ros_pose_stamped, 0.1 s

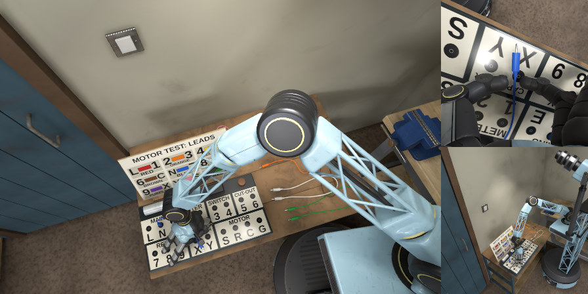R 254 631 60, -27 -7 -96, -46 88 7, 17, tips 0 -22 156, 30 124 157, 0 18 160, -30 125 157. Camera 108 483 1172, 42 0 -91, -14 -99 -6
pose: {position: {x: 0.2541, y: 0.6311, z: 0.0595}, orientation: {x: 0.242, y: -0.960, z: -0.001, w: 0.142}}
gripper: {position: 0.0171}
thumb: {thumb_x: 0.0000, thumb_y: -0.0220, thumb_z: 0.1562}
index: {index_x: 0.0303, index_y: 0.1243, index_z: 0.1574}
middle: {middle_x: 0.0000, middle_y: 0.0185, middle_z: 0.1599}
ring: {ring_x: -0.0303, ring_y: 0.1247, ring_z: 0.1570}

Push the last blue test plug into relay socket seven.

pose: {position: {x: 0.2529, y: 0.6324, z: 0.0565}, orientation: {x: 0.244, y: -0.959, z: -0.004, w: 0.144}}
gripper: {position: 0.0105}
thumb: {thumb_x: 0.0000, thumb_y: -0.0197, thumb_z: 0.1580}
index: {index_x: 0.0303, index_y: 0.1250, index_z: 0.1569}
middle: {middle_x: 0.0000, middle_y: 0.0136, middle_z: 0.1599}
ring: {ring_x: -0.0303, ring_y: 0.1250, ring_z: 0.1572}
